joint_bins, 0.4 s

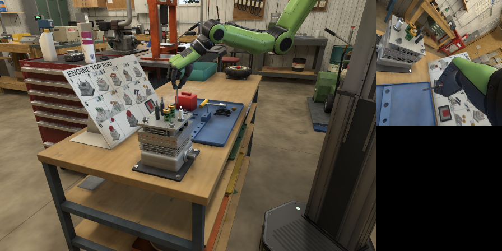R joints 17 13 87 -61 -9, 598 -296 1016, 9 -31 -95, 99 7 7, 0, tips 15 38 125, 16 56 126, 6 44 74, -10 40 66. Torso joints 923. Base. Camera 917 481 1240, -38 -83 -42, -91 42 -1

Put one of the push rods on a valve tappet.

171 106 87 134 96 0 128 128 128 128 128 128 128 128 128 128 128 128 128 128 128 128
